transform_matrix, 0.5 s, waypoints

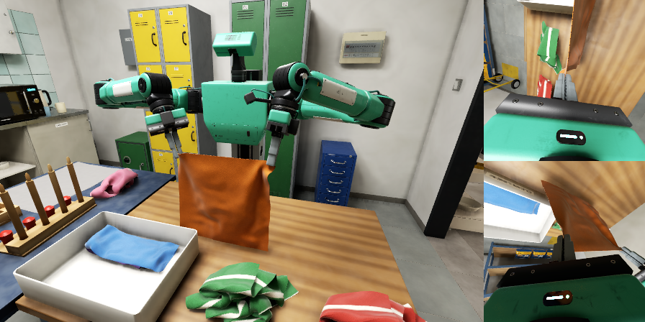R 647 -6 288, 28 42 -86, -65 75 15, 2. L 648 264 295, 32 -14 -94, -95 0 -32, 2. Base. Camera 1189 341 516, -89 -26 -38, -28 96 0
right matrix: -0.708 -0.647 0.282 0.647 -0.517 0.748 0.416 -0.006 -0.480 0.149 -0.865 0.288; gripper: 0.002
left matrix: -0.048 -0.948 0.316 0.648 -0.990 0.004 -0.139 0.264 0.130 -0.319 -0.939 0.295; gripper: 0.002
base: 0.000 0.000 0.000

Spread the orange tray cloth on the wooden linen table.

right matrix: -0.714 -0.646 0.271 0.604 -0.519 0.747 0.415 -0.006 -0.470 0.156 -0.869 0.237; gripper: 0.005
left matrix: -0.045 -0.953 0.299 0.605 -0.990 0.003 -0.140 0.264 0.132 -0.302 -0.944 0.244; gripper: 0.001
